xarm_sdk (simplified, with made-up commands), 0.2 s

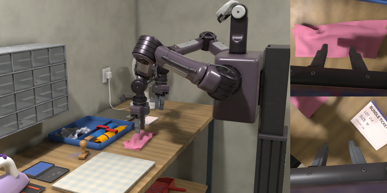R 463 -140 925, 0 18 -98, 74 -67 -12, 43. L 470 89 878, 0 0 -100, 0 -100 0, 46. Base. Camera -156 1450 1405, 39 -89 -24, -92 -40 -1
right.set_servo_cartesian([462.7, -140.1, 924.9, -173.2, -7.7, 47.0])
right.set_gripper_position(332)
left.set_servo_cartesian([470.0, 89.0, 877.5, -180.0, 0.1, 0.0])
left.set_gripper_position(354)
base.move(0.0, 0.0, 0.0)

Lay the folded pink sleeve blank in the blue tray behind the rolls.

right.set_servo_cartesian([462.9, -140.2, 924.7, -173.2, -7.7, 47.0])
left.set_servo_cartesian([470.8, 89.4, 854.8, -180.0, 0.1, 0.5])
left.set_gripper_position(393)
base.move(-0.1, 0.0, 0.0)
